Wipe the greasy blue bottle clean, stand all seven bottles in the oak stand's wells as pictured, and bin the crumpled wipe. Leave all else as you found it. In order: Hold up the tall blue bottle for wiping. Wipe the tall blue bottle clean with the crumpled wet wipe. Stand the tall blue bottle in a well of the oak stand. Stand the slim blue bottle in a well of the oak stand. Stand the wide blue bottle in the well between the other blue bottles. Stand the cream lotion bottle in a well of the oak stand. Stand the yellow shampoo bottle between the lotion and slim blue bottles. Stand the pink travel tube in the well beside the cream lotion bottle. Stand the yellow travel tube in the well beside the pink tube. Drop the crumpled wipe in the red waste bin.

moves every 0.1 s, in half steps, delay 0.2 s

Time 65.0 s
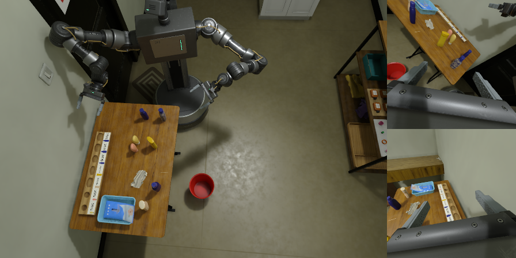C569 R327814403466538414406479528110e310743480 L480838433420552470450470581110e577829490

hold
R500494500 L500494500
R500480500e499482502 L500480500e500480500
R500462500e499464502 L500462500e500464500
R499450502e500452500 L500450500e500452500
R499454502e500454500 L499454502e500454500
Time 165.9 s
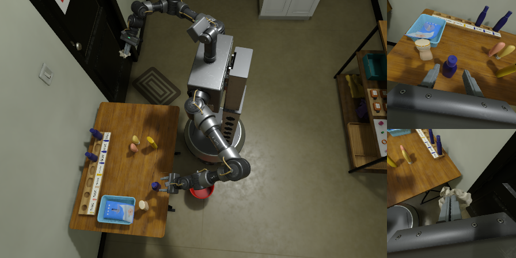C569 R363832518456571445411476540002e444798586 L428870309421561504505500600055e532788314

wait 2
L487508500
L471518502
L453528501
L446534502
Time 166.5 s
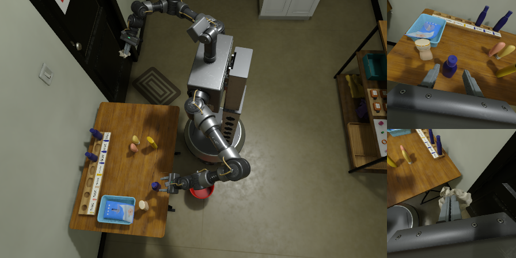C569 R363832518456571445411476540002e444798586 L427870309421561504505500600055e531788313

L448532502
L457526502
L466520502
L475516502
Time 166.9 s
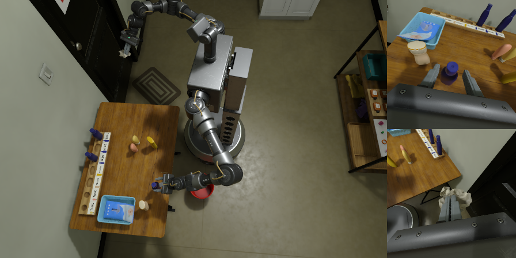C569 R363832518456571445411476540002e444798586 L417876309421561504505500600055e523795309

L484508501
hold
hold
L502500501500500500462
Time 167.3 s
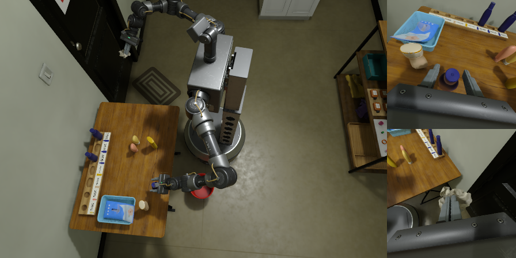C569 R363832518456571445411476540002e444798586 L412879310421561504505500600055e517798306

hold
hold
hold
hold
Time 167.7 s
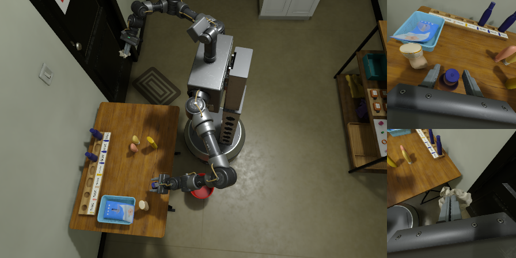C569 R363832518456571445411476540002e444798586 L412879310421561504505500600047e517798306

hold
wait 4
L493484506
L483466514
L462458531500498500500e484490492
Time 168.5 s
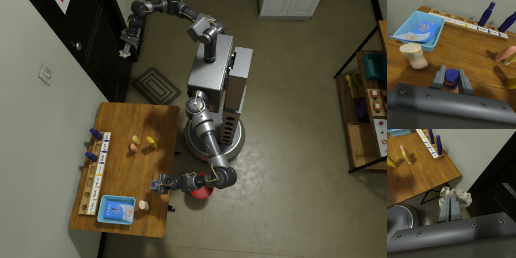C569 R363832518456571445411476540002e444798586 L412880310421561504505500600028e517798306

L443458546500494500500
L424464560500492500500
L413472568500490500500
L408480570500490500500
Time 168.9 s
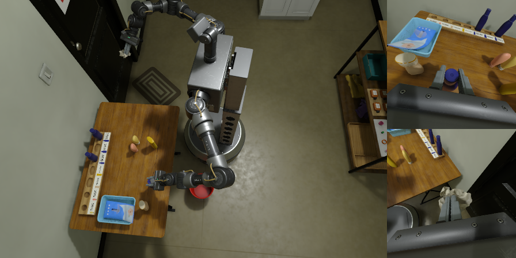C569 R363832518456571445411476540002e444798586 L405872315421561503503500600028e513797305

L410484571500490500500e383508481
L410486571500490500500e373508490
L410488571500490500500
L409490573500490500500
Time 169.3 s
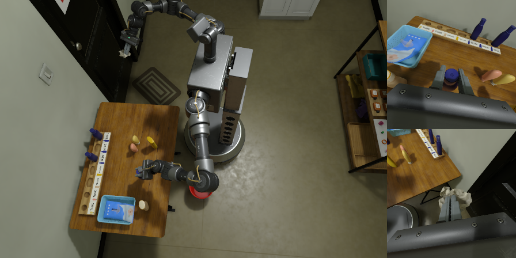C569 R363832518456571445411476540002e444798586 L387868328421562497497500600028e492797300

L410494571500490500500
L409494573500490500500
L409494573500490500500
L412494572500490500500
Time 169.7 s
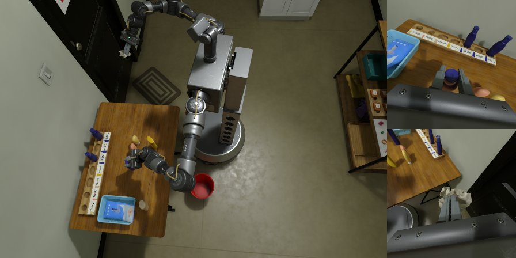C569 R363832518456571445411476540002e444798586 L372866341422562493491500600028e464796302

L412494572500490500500
L409496573500488500500
L410498571500488500500
L410498571500490500500
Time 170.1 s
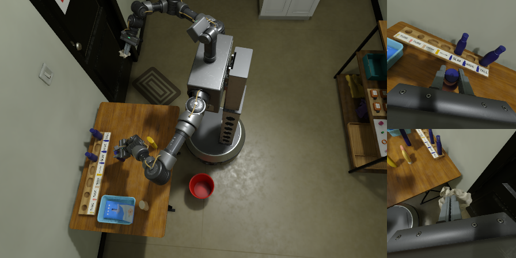C569 R363832518456571445411476540002e444798586 L351865357422561487483500599028e434792313

L412498572500490500500
L419500566500490500500
L428502559500492500500
L447504544500494500500
